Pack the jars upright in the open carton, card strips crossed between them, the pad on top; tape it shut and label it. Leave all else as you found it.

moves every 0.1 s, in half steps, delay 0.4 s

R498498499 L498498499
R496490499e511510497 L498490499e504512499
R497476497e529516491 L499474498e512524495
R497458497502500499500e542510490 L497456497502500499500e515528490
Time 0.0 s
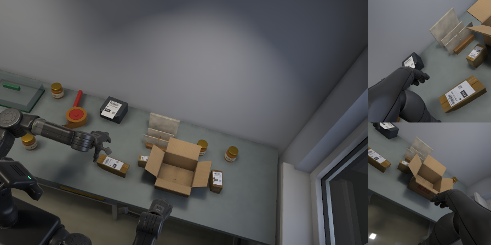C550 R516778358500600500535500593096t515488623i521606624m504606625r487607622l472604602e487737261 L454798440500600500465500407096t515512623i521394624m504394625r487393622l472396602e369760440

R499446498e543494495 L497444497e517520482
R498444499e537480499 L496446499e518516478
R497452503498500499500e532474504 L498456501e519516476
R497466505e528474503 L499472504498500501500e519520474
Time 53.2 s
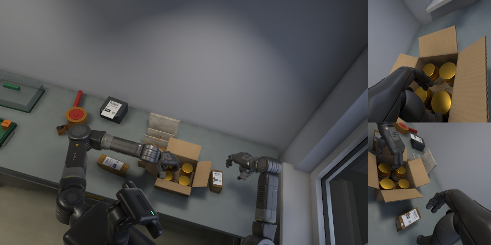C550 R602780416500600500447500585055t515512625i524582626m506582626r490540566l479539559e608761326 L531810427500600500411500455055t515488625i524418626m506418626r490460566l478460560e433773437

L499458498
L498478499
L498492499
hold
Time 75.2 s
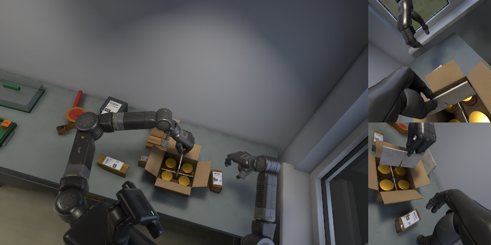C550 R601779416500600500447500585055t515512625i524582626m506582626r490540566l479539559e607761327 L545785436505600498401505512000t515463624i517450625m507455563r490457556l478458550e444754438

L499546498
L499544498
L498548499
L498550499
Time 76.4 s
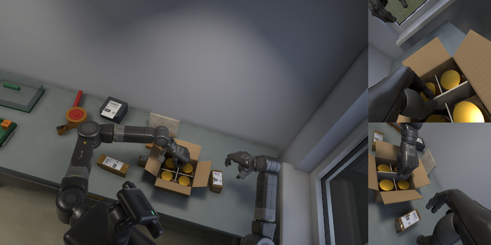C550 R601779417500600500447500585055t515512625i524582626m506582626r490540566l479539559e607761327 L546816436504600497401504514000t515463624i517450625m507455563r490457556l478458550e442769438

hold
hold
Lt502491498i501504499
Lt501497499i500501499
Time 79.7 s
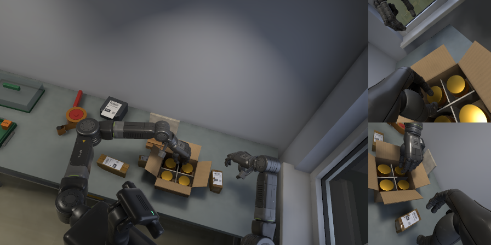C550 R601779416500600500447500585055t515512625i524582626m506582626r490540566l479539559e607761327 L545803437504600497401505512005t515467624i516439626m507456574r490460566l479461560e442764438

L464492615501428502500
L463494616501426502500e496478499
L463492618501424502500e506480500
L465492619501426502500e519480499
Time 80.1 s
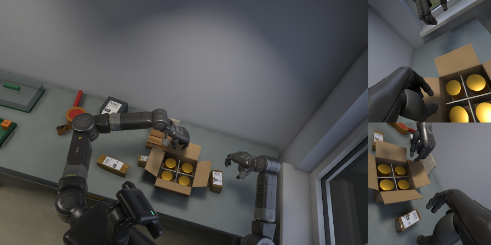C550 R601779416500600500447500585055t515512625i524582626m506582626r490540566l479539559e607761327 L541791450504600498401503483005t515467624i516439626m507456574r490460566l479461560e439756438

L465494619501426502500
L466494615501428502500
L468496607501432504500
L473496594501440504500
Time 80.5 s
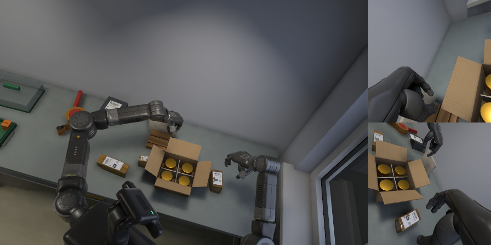C550 R601779417500600500447500585055t515512625i524582626m506582626r490540566l479539559e607761327 L534790474503600499422502437005t515467624i516439626m507456574r490460566l479461560e438752438

L480496567501456502500
L487496542501472502500
L494498517502488501500
L497498503502496501500
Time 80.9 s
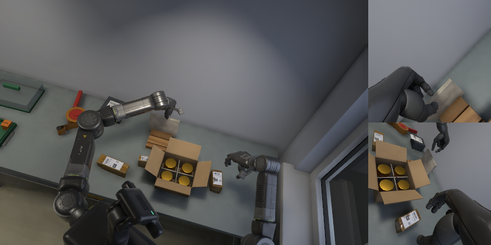C550 R601779417500600500447500585055t515512625i524582626m506582626r490540566l479539559e607761327 L527790497501600500460500408005t515467624i516439626m507456574r490460566l479461560e445750438

hold
hold
hold
hold
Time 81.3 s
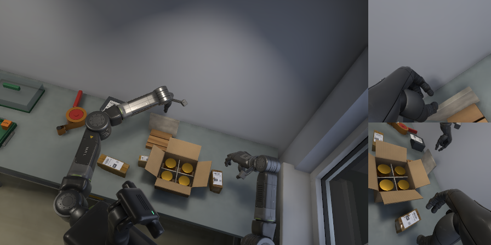C550 R601779417500600500447500585055t515512625i524582626m506582626r490540566l479539559e607761327 L525789505500600500477500403005t515467624i516439626m507456574r490460566l479461560e453749437

L501514498t500503500i499498499
L499534498t500508500i499492499
L499554498t500511500i499490500e498518501
L499560498e498520501
L501554498e503526503
L499546498e503528503
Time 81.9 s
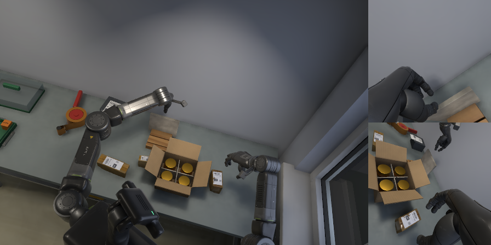C550 R601779416500600500447500585055t515512625i524582626m506582626r490540566l479539559e607761327 L525791505500600500477500403007t515469624i515438625m507456574r490460566l479461560e453749437

L499534498i500499500e502518501
L499526498
L499514496
L499504498
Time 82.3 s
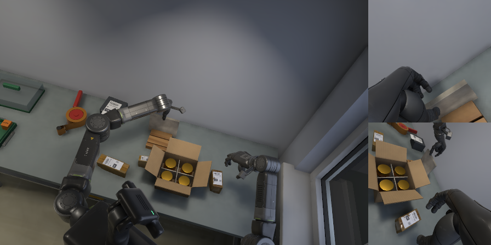C550 R601779417500600500447500585055t515512625i524582626m506582626r490540566l479539559e607761327 L525803505500600500477500403021t515478624i515429626m507456574r490460566l479461560e452754438

hold
hold
hold
Lt500495500i500506500
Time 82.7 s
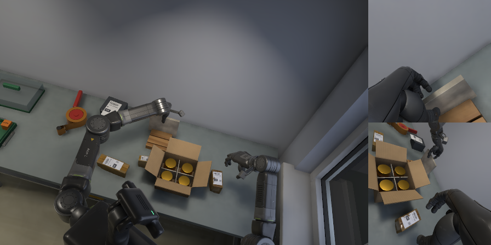C550 R601779417500600500447500585055t515512625i524582626m506582626r490540566l479539559e607761327 L525808505500600500477500403022t515479624i515428626m507456574r490460566l479461560e452756438

hold
Li500506500
Lt500496500i500506500
Lt500496500i500506500
Li501506500
Lt500496500i501507500
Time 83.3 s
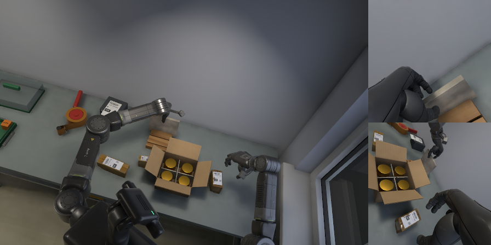C550 R601779417500600500447500585055t515512625i524582626m506582626r490540566l479539559e607761327 L525808505500600500477500403015t515475624i515433626m507456574r490460566l479461560e452757438

Lt500496500i501506500
Lt500496500i501506500
Lt500496500i501507499
Lt500498499i500505498
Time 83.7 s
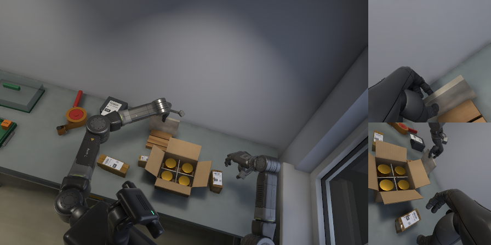C550 R601779417500600500447500585055t515512625i524582626m506582626r490540566l479539559e607761327 L525808505500600500477500403008t515471624i516439626m507456574r490460566l479461560e452757438

Lt500492497i501509496m500500498r500500498l500500498
Lt501486495i502513494m500500497r500500497l501500497
Lt501485495i502513495m500500497
Lm500500497r500500497l501499497
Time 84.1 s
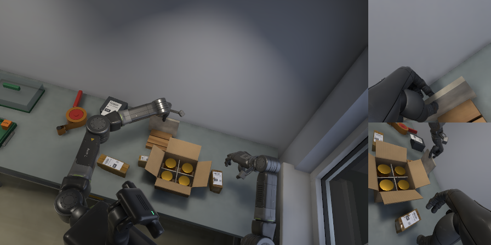C550 R601779417500600500447500585055t515512625i524582626m506582626r490540566l479539559e607761327 L525808505500600500477500403003t515469625i516445626m507456574r490460566l479461560e452756438

Lm500500497r500500497
Lm500500497l500500498
Lm500500497r500500497l500500498
hold
L499494498m500500497r500499497l500499498
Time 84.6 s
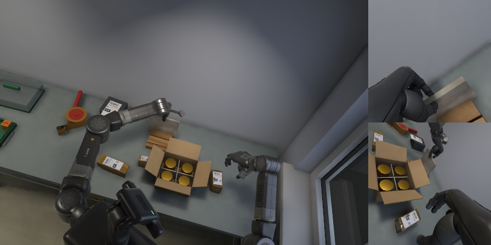C550 R601779417500600500447500585055t515512625i524582626m506582626r490540566l479539559e607761327 L525808505500600500477500403002t515467624i516445625m507456571r490460563l479461557e452757438

L499482498
L499464498m500500497r500499498l500499498
L499436496507500498500
L500414494516500496500
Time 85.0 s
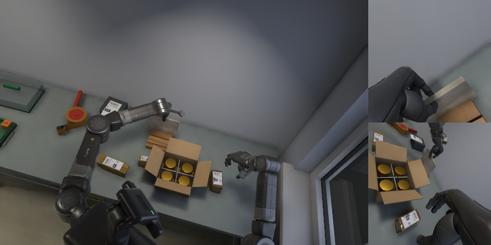C550 R601779417500600500447500585055t515512625i524582626m506582626r490540566l479539559e607761327 L525808505500600500477500403002t515467624i516445625m507456567r490460559l479460554e452757438

L498396491529500493500t502487496m500499499r500499499l500499499
L496384491540500490500e459456498
L498386485542500488500
L503396474540500490500r499499499
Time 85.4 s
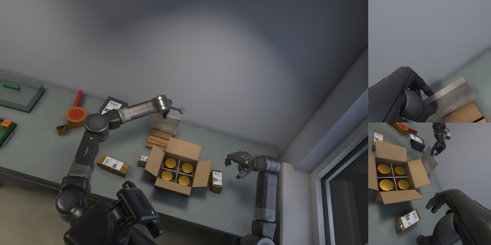C550 R601779417500600500447500585055t515512625i524582626m506582626r490540566l479539559e607761327 L525800505501600503477503403001t515467624i516445625m507456564r490459557l478459552e451754438

L511424451533500492500
L517446428526500494500
L524474401518500496500e497484497
L527490381513500497500e511484497
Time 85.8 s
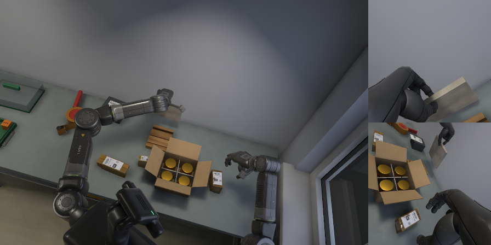C550 R601779416500600500447500585055t515512625i524582626m506582626r490540566l479539559e607761327 L525778504507596529478529407002t515467624i516445625m507455563r490458556l478458551e443746437

L532502370509500498500e525488498
L533506368508500500500e540490498
L533508366506500500500e555490496
L533508368506500500500e564490494
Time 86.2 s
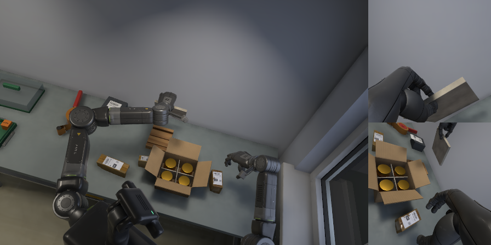C550 R601779417500600500447500585055t515512625i524582626m506582626r490540566l479539559e607761327 L529768489511589544479546413002t515467624i516445625m507455563r490457556l478458551e439742436

L533508366506500500500e577488489
L532506370508500500500e589490484
L529506381506498500500e587474475
L524508399504500499500e577456466
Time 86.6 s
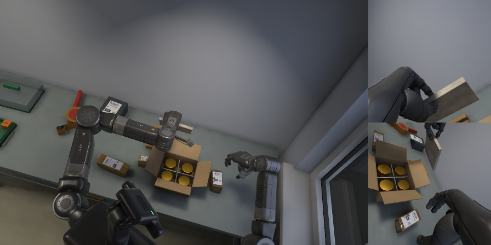C550 R601779416500600500447500585055t515512625i524582626m506582626r490540566l479539559e607761327 L535769463512586550480552417002t515467624i516445625m507455563r490457556l478458551e445740436

L517504428504500499500e557448465
L508500453e537456470
L502500478e519474482
hold
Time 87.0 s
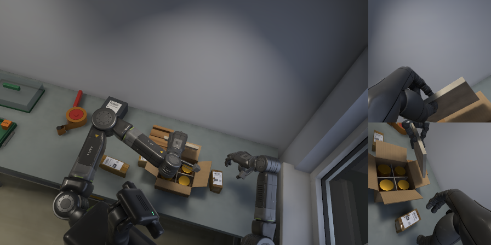C550 R601779416500600500447500585055t515512625i524582626m506582626r490540566l479539559e607761327 L542771439513583555481556419002t515467624i516445625m507455563r490457556l478458551e461737433

hold
hold
hold
hold
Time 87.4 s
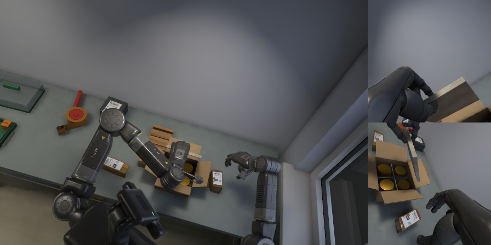C550 R601779416500600500447500585055t515512625i524582626m506582626r490540566l479539559e607761327 L544771431514582556481558421002t515467624i516445625m507455563r490457556l478458551e469728427

L496512499503496497500e510496494
L496528499506494493500e518488488
L496546499e525486482
L498554499503498497500e528486480
L496556499e527490482
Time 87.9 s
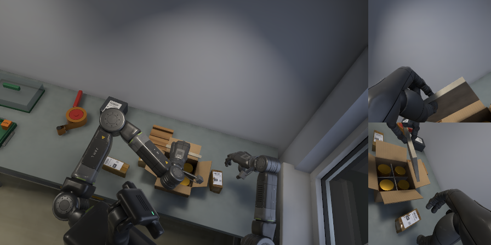C550 R601779416500600500447500585055t515512625i524582626m506582626r490540566l479539559e607761327 L544771431513582556481557420002t515467624i516445625m507455563r490457556l478458551e469728427

L496554499e525508492
L496544499e518520501
L498538499e515524504
L498528499
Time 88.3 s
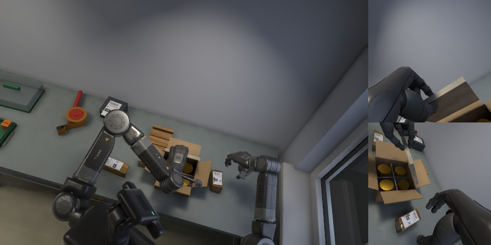C550 R601779416500600500447500585055t515512625i524582626m506582626r490540566l479539559e607761327 L544780431514580559485560422002t515467624i516445625m507455563r490457556l478458551e473726424

L496522499
L496512499
hold
hold
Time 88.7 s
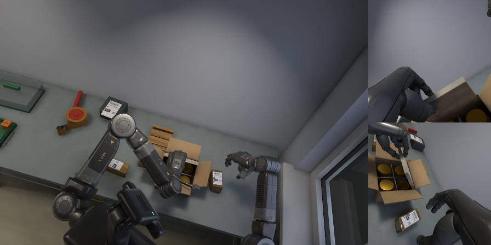C550 R601779416500600500447500585055t515512625i524582626m506582626r490540566l479539559e607761327 L544789431515580559486560422002t515467624i516445625m507455563r490457556l478458551e478728423

hold
hold
hold
L498498501
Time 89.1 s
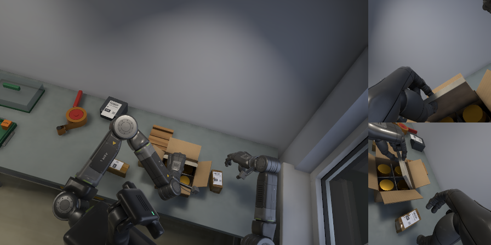C550 R601779416500600500447500585055t515512625i524582626m506582626r490540566l479539559e607761327 L544793431514580559485560422002t515467624i516445625m507455563r490457556l478458551e479730424

hold
L496498501
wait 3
Lt502493499i501507498
Lt499500500i500501500
